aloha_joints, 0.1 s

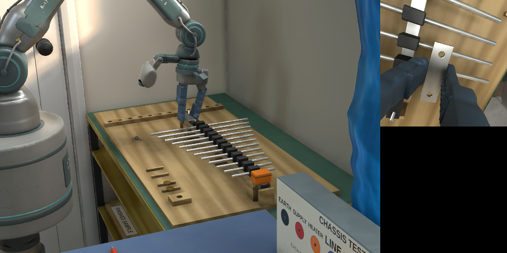R joints -1 34 108 -2 46 -96, 520 1 113, -14 -3 -99, -98 -14 14, 22. Torso joints 147. Base. Camera 177 -1748 707, 19 92 -33, 97 -22 -5
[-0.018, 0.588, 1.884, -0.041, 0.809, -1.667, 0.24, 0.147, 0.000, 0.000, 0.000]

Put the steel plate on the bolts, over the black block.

[-0.082, 0.643, 1.770, -0.012, 0.868, -1.613, 0.13, 0.147, 0.000, 0.000, 0.000]
